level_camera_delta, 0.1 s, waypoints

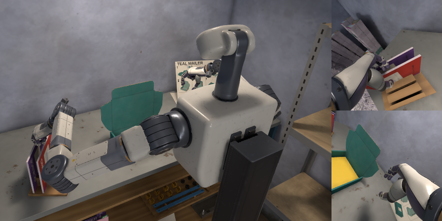R 183 768 1466, -23 96 13, -85 -27 45, 47, tips 15 16 125, 24 77 125, 7 78 126, -10 40 66, -21 39 59. L -458 885 1062, -1 99 17, 100 0 8, 36, tips 15 -21 124, 24 -72 126, 6 -72 125, -10 -40 66, -22 -39 60. Base. Camera 1923, 4 54 84, 100 -8 0

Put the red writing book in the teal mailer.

R499501500500500500501t500500500i499499500m500500500l500500500 L496522500500499500490t500497500i500507500m500507500r500500500l500500500 B500500500
